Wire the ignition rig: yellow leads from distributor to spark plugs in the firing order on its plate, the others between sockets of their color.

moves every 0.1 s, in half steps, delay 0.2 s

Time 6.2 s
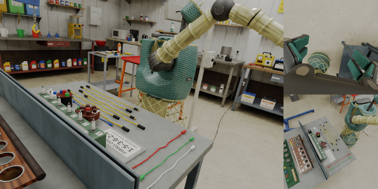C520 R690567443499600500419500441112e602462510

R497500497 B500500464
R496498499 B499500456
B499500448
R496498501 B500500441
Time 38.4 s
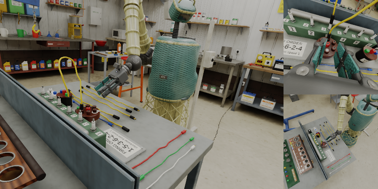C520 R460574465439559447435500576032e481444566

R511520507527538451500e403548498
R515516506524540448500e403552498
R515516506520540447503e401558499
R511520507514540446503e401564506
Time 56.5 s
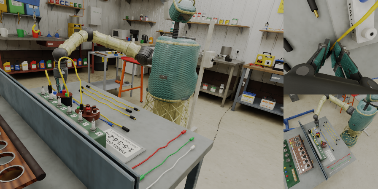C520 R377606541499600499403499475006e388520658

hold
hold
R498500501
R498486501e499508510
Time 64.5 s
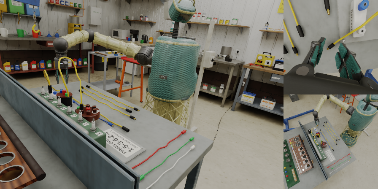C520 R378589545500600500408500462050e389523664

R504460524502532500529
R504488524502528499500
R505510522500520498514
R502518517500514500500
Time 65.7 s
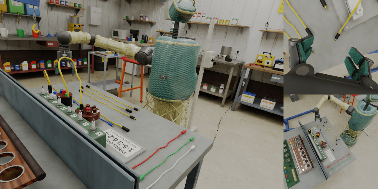C520 R380581554500600500400500493095e390530674

R499498498498506501500
R499494496496506501474
R500492494494508499500
R496494491492512500480
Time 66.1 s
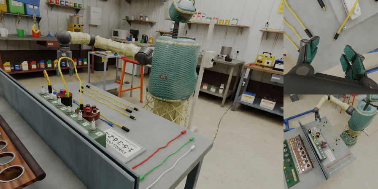C520 R379580553500600498400500497067e390532674

R493500486489518501500
R490508481485524500496
R489522479483526502500
R487536478485524502500
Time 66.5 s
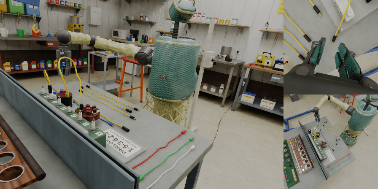C520 R378580551499600492400500508035e390533675

R489550479487520503500
R490558481491514502500
R493556486
R496550491498502501500
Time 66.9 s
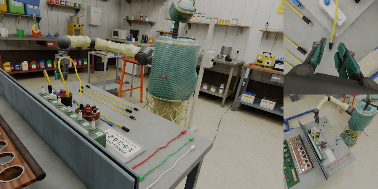C520 R375589546495598482403500524035e390537676

R498536493
R499522496
hold
hold
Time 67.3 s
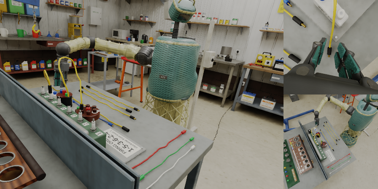C520 R373599544495598481403500526035e390537675

R502498500
hold
R502502500500502500503
R502510499
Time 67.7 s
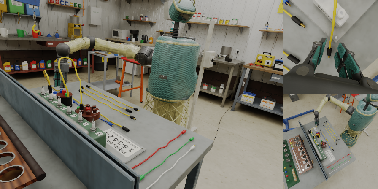C520 R373599544494598480403500526035e390537675

R500522498500500500500
R500528500500498500500
R502528500
R502520500
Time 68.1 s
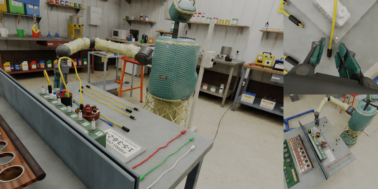C520 R373603544495598480404500527038e389537675

R500514500
hold
hold
R502498499500500500463
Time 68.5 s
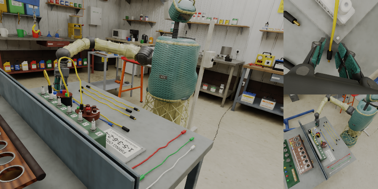C520 R373607544495598480403500526038e389538674

hold
hold
hold
hold
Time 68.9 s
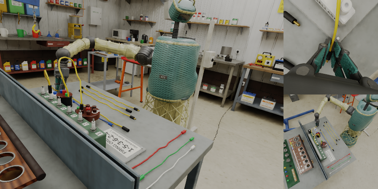C520 R373607544495598480403500526013e389538674

hold
hold
R502488500
R502474500
R502460500
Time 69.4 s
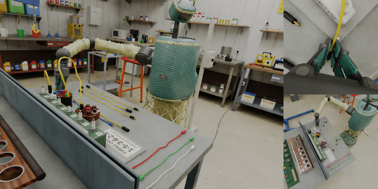C520 R373607544495598480403500526013e389538674

R502454500
R502468500
hold
hold
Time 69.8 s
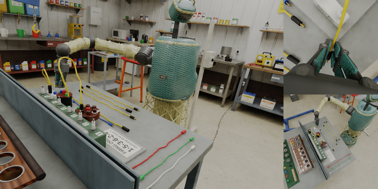C520 R374599544495598480403500526013e390537675

R500500498
hold
R502496499
R507486498498502501500
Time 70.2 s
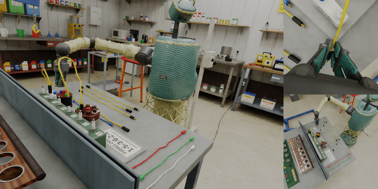C520 R373599544495598480403500526013e390537675

R514474493495506503500
R531460485493510502500
R547452477491514504500
R567452465488516505500
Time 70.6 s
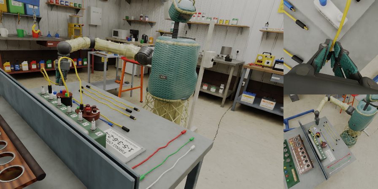C520 R375595543493597478404500529013e390537675

R586456456486518505500
R600462449486520505500e498446467
R605468444484520506500e500438452
R606474442483518508500e503424441
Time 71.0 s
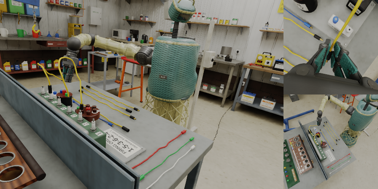C520 R391585535486595471409499542013e390531672

R604474440483518508500e505418425
R599480435481516510500
R595484425478514513500
R593484418475512516500
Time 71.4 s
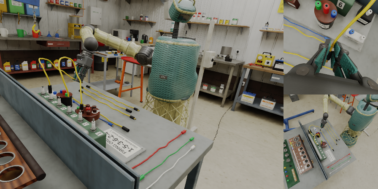C520 R413579522475589462416499555013e390514659

R592486414475512518500e530424367
R590490414475510518500e537438357
R586490413475510518500e549444347
R588488413476510521500e561448340
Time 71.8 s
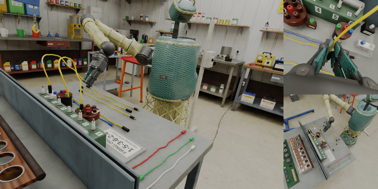C520 R433576504460577451422499563013e395495633

R588488413476510523500e573458335
R584488412476510523500e582470339
R579488411476510523500e589482345
R564490405476510523500e590494358
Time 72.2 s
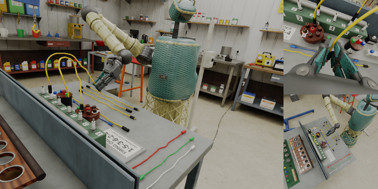C520 R452574485444560443428499569013e408483598

R544490400478508523500e585504377
R514494405480506524500e570512402
R490498411480506520500e552520427
R467504426485504517500e529524452
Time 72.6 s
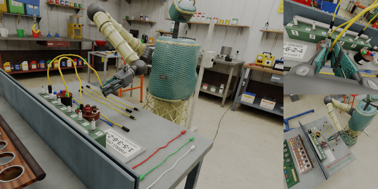C520 R464572463431539439433499574013e426481567

R454508439490502514500
R448508452492502508500
R452508461494500507500
R463506474497500505500
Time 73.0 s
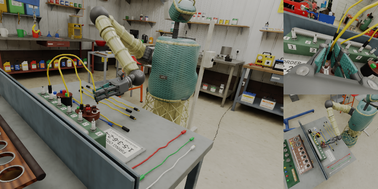C520 R457573447426525438436499577013e434486554

R475504485
R487502495
hold
R500498500500500502500
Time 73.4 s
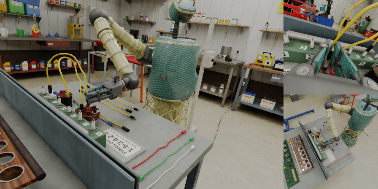C520 R451575442425521437436499577013e434488552

R500498500
hold
hold
hold
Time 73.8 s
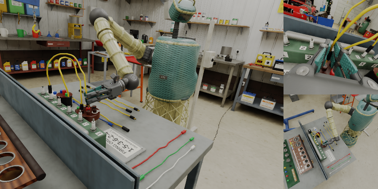C520 R450575442425520437436499577013e434489552

hold
R500500502
hold
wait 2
R504502501495500505500
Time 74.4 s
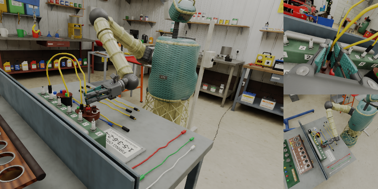C520 R450575442425520437436499577013e434489552

R505504503491500512500
R507508504488500515500
R507508504488500515500e530502473
R505514503e536496474
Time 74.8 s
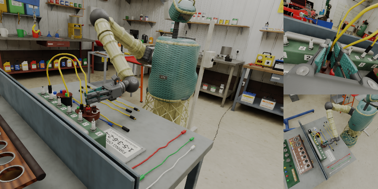C520 R451575443424513437436499577013e435489551

R503520503e528496480
R502522500500502500500e516504486
R500520500
R500512500500500500500
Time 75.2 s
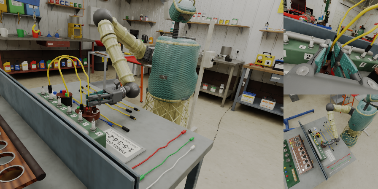C520 R452579443423506436436499577013e441489546

R500506500
hold
hold
R500502500
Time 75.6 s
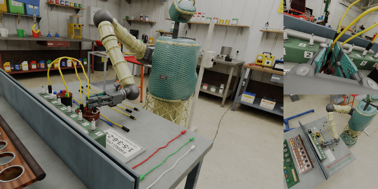C520 R452581444423506436436499577013e442491544

R500508500
R500512500
R500514500
R500516502502500499500
R498520500
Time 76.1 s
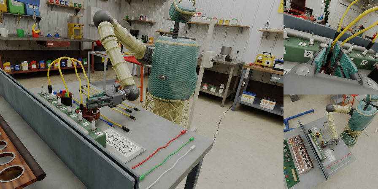C520 R452582444423506436436499577013e442491544

R499520498
R500518498
R500522500
R500526500
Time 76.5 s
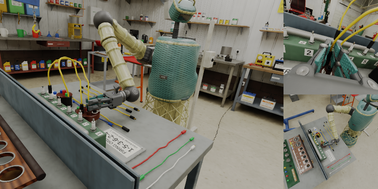C520 R452584444423506436436499577013e442492543

R498528500
hold
hold
R498512500
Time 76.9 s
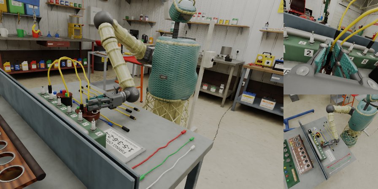C520 R452584444423505437436500577013e443493542

R499498498
R498496500
hold
R500496500
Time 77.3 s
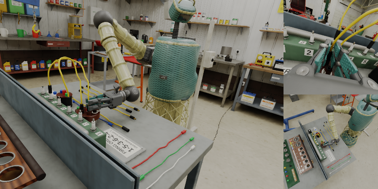C520 R452584443423507436436499577013e443492543

hold
R500496500500500500510
R500496500500500500509
hold
hold
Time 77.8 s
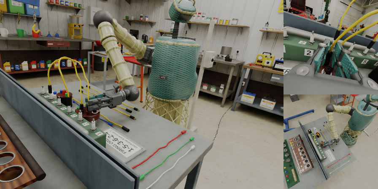C520 R451583443423507436436499577023e442491544

hold
hold
R507498506
R515494512
R528490521
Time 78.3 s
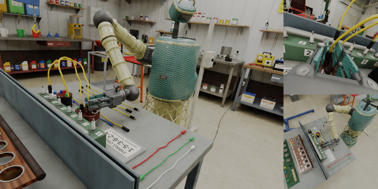C520 R451583443423507436436499577022e442491544

R539486533
R549478541
R556472547502500499503e526464504
R559470550505500495500e526456511
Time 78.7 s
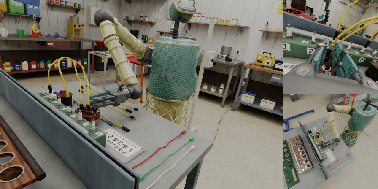C520 R457581448423507436436499577022e444489544

R557472550511502490503e514460518
R543478542521504481500e491466535
R529484532534504472500e469470550
R518488525542506463500e452478558
